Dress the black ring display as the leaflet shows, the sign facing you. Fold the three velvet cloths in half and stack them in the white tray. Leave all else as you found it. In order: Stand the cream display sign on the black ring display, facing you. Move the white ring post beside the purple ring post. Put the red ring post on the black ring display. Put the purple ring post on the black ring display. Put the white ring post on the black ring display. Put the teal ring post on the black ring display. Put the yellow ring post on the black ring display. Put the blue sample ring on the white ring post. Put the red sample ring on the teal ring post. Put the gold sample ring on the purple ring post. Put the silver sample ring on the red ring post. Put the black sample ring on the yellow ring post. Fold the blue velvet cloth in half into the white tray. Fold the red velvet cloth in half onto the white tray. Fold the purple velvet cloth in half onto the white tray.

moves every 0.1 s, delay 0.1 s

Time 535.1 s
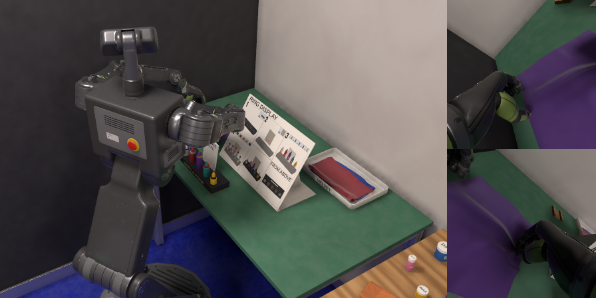C536 R487829727499600503586499550000t516540624i521554624m504550621r488555622l473557609e508756653 L467819776499600503411500455046t515483625i521422625m504422625r488422622l473420609e393742718

Ri499493497
hold
Rm501498499
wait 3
R500498499
R501497499 L500499497
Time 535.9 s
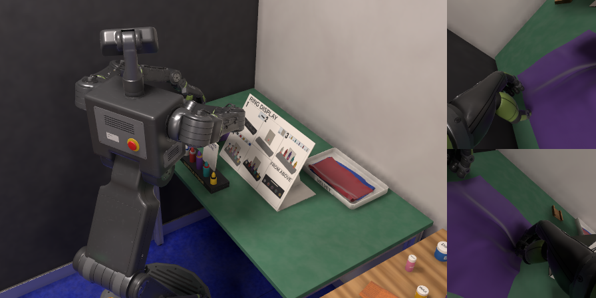C536 R487829727499600503586499550000t516540624i521554624m505550621r488555622l473557609e508756653 L467819776499600503411500455046t515483625i521422625m504422625r488422622l473420609e393742718

R501496499 L500500497500501500500
R501495499 L500501497
R502494499 L500502497
R502493499 L500502497
R502492499 L500502497501501500500
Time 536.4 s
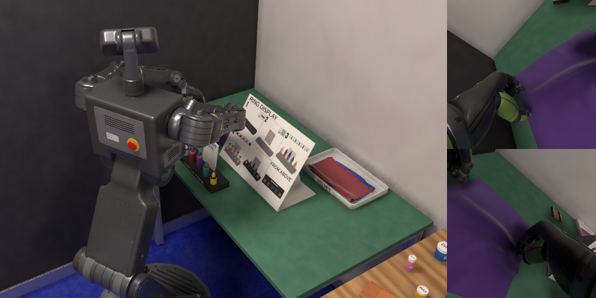C536 R487827727499600503586499550000t516540624i521554624m505550621r488555622l473557609e509755653 L467820776499600503410500456046t515483625i521422625m504422625r488422622l473420609e394743717

R502491499 L500501497
R503491499 L500501497500501500500
R503491499 L500501497
R502492499 L500501497500501500500
R501494499 L500501497
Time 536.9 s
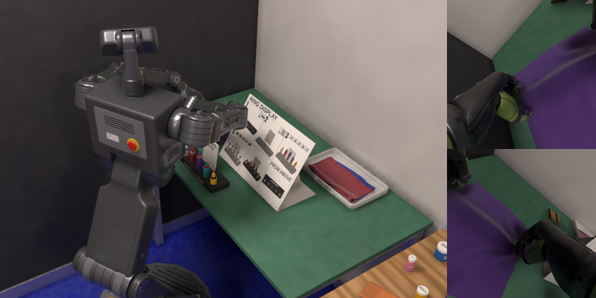C536 R488823728499600503586499550000t516540624i521554624m505550621r488555622l473557609e511753653 L467822775499600503410500457046t515483625i521422625m504422625r488422622l473420609e394745717

hold
L500498498
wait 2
L500500498
R501499499501500500500 L499502497
R501499498502500501500 L498504496
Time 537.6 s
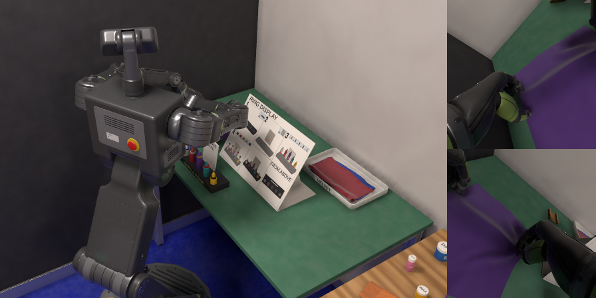C536 R488822728499600503586499550000t516540624i521554624m505550621r488555622l473557609e511752654 L467823775499600503409500458046t515483625i521422625m504422625r488422622l473420609e394746717

L498505497
R500498498502500501500 L498506497500500499500
R500498499 L498506497
R501499499502500501500 L498504497
L501501497
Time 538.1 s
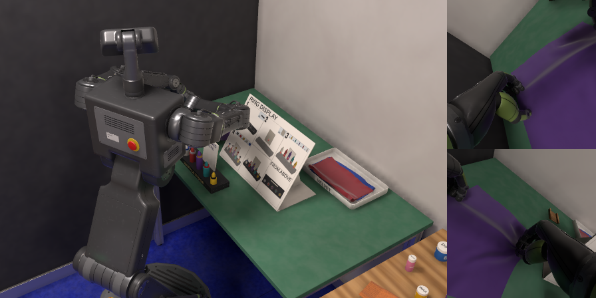C536 R488822728498600506586499550000t516540624i521554624m505550621r488555622l473557609e513753653 L466826775500600503409501458046t515483625i521422625m504422625r488422622l473420609e394748716

R500499498501500501500 L501500498
L500500498
hold
hold
L499500497t500489499i500511500m500511500r500511500l500511500
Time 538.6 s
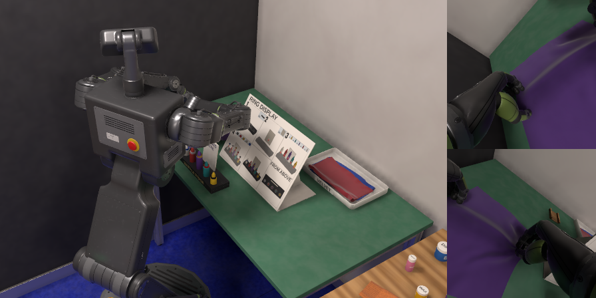C536 R488822728497600508586499550000t516540624i521554624m505550621r488555622l473557609e514753652 L466827775500600503409501458047t515484625i521422625m504422625r488422622l473420609e394749716

L498500497499500500500t500491499i500504500m500502500r500506500l500505500
L497500497t501482497i500508499m500503499r500504500l500504500
L496500496t502477493i500512497m500505498r500503500l500503500
L495499496t502481495
L495499496499500500500t499508503i500501501m500502501r500503500l500503500
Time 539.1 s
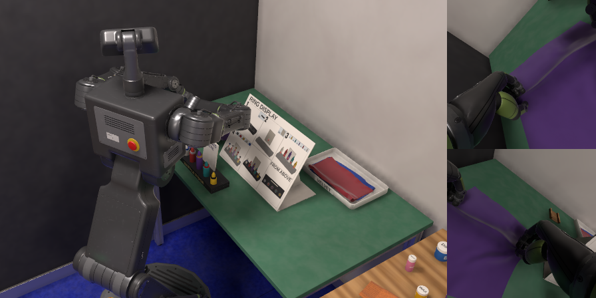C536 R488822728496600508586499550000t516540624i521554624m505550621r488555622l473557609e513753652 L465828774500600502409501458014t516461620i521433624m504431624r488430622l473428609e393749716

L497498497t499514505i500495502m500497502r500504500l500504500
L498498497t499504502i500500501m500500501r500504500l500504500
Lt500505501i500499501m500502501r499500500l500500499
Li500499501m500504501r500498500l500498500
Lm500504500
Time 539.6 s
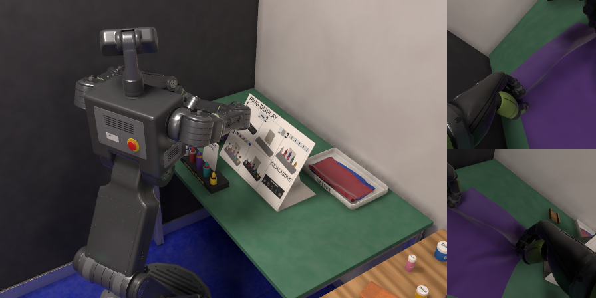C536 R488822728497600508586499550000t516540624i521554624m505549621r488555622l473557609e514753652 L464827773500600501409501458022t515469624i521434625m504431625r487434622l473432609e391749716

hold
L500498498500500500500
L500498498
hold
Lm500499500
hold
Li500500499
L499498498
L499499497
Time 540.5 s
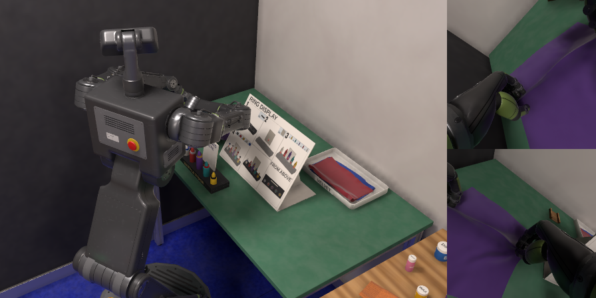C536 R488822728497600508586499550000t516540624i521554624m505549621r488555622l473557609e514753652 L464827774500600501409501458025t515473624i521433625m504434625r488432622l473430609e391749716

L498499497
L498499497500500501500i500500501
hold
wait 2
Lt500492500i500504500m500505501r499505500l499507500
Lt500491500i501505500m500506500r499505501l499505500
